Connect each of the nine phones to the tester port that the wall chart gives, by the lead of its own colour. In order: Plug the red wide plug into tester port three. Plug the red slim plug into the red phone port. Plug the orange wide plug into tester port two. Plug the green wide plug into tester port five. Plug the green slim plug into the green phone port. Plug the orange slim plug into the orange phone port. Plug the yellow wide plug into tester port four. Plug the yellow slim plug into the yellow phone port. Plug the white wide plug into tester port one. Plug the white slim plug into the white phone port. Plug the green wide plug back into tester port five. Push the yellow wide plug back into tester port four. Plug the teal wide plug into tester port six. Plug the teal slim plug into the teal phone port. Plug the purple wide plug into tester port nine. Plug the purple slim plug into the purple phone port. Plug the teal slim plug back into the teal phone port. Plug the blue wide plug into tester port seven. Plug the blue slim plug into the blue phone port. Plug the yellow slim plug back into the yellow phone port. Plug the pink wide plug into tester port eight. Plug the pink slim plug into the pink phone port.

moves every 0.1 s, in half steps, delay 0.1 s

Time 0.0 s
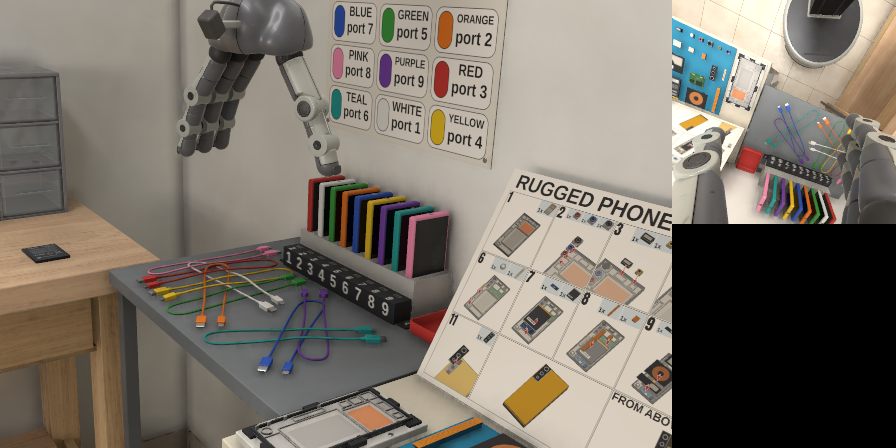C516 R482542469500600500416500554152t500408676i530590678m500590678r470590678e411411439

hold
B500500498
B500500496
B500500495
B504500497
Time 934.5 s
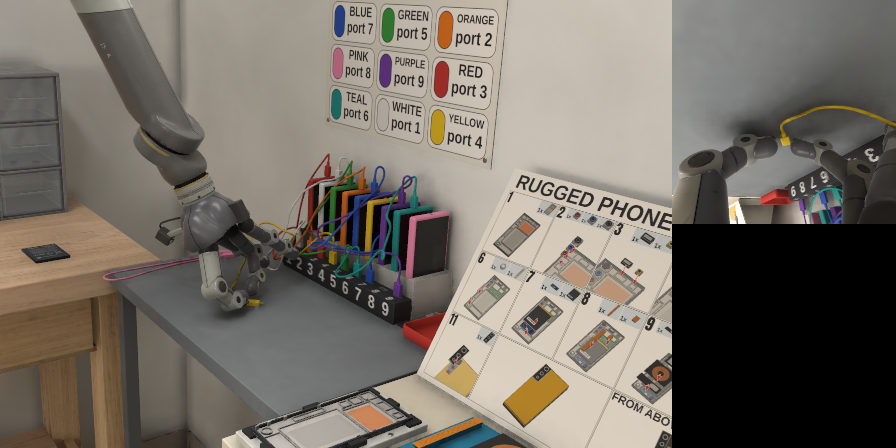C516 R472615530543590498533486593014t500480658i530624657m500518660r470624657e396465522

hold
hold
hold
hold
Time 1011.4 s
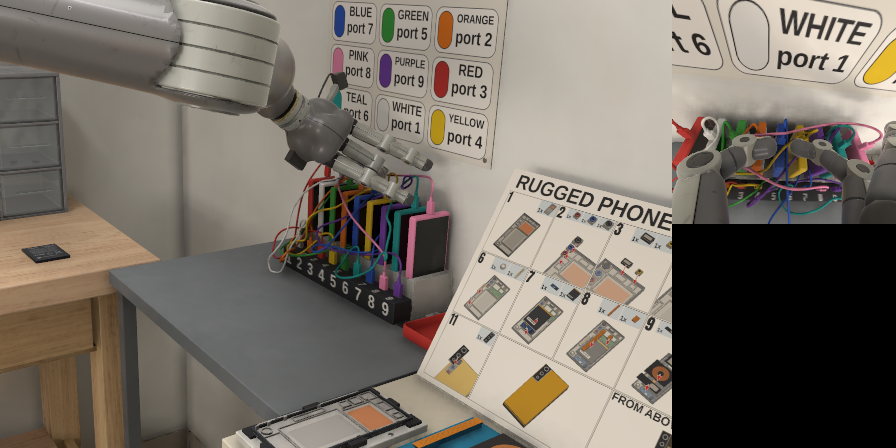C516 R518569556568560543559492419015t500479657i530625657m500518660r470625657e476513430

R494464495
R509472508
R521486518
R527496521
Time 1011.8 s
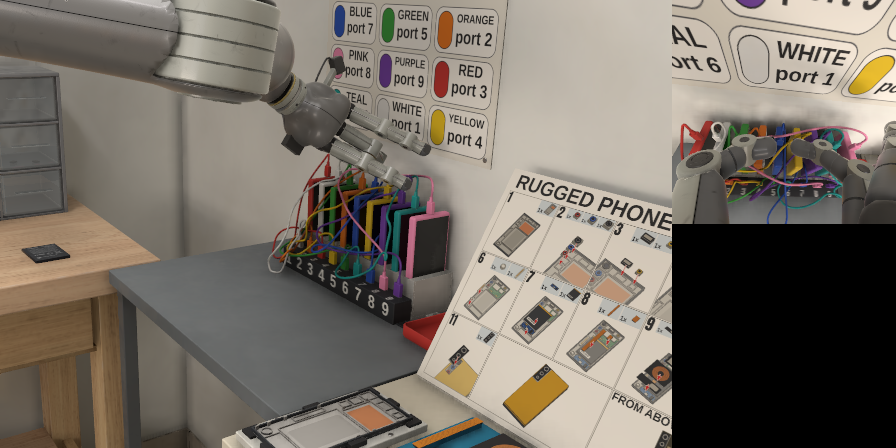C516 R518563557568560543558492419015t500479657i530625657m500518660r470625657e476510428

R525500517
R513500509
Re500506497
hold
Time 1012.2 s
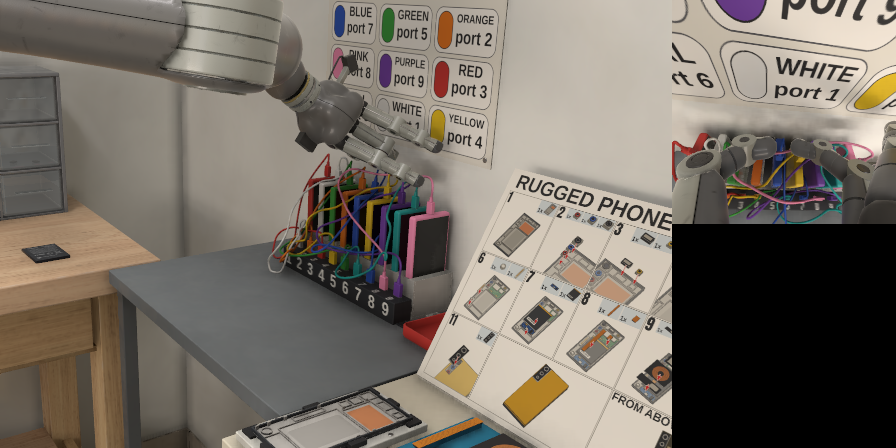C516 R522562560568560543559492419015t500479657i530625657m500518660r470625657e477509432

hold
R500510503m500499500
R500522503t500502499i500498502m500496498r500498502
R500526503t500500501i500500499m500499500r500499500
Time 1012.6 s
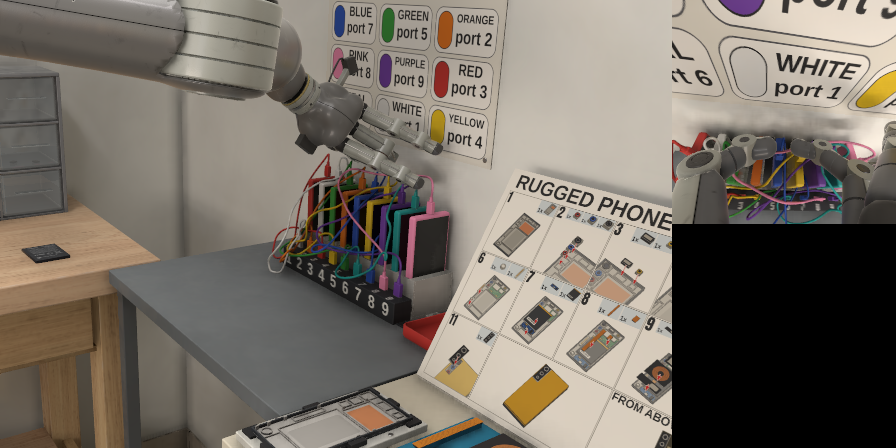C516 R522564560568560543559492419015t500479657i530625657m500518660r470625657e477510432

R502522501t500502500i500499501m500498499r500499501
R500518500t500501501i500501499m500501501r500501499
R500516500e497516497
Rm500501501
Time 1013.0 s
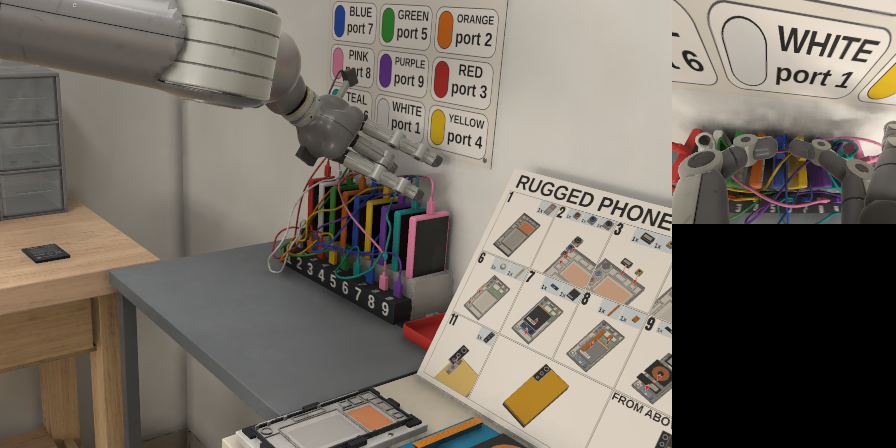C516 R522568560568560543558492419013t500481658i530624657m500517660r470624657e476512433

hold
hold
R499504502
R497502500
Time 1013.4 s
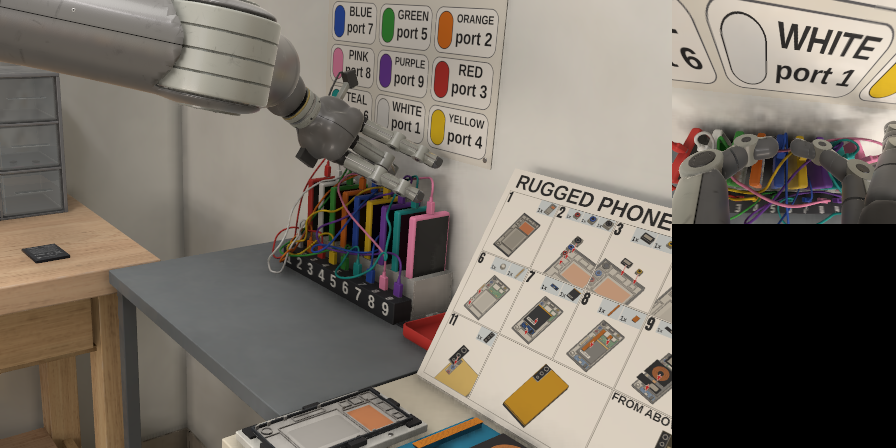C516 R522568560568560543558492419013t500481658i530624657m500518660r470624657e476514432

R493502496
R488504492
R488508492
R492512493m500499500
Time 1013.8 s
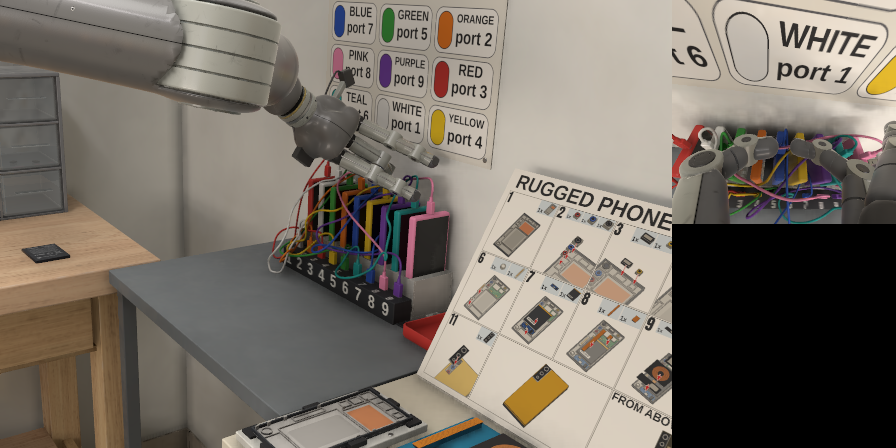C516 R520568559568560543558492419013t500481658i530624657m500518660r470624657e476513432

R495510496
hold
Rm500499499
hold
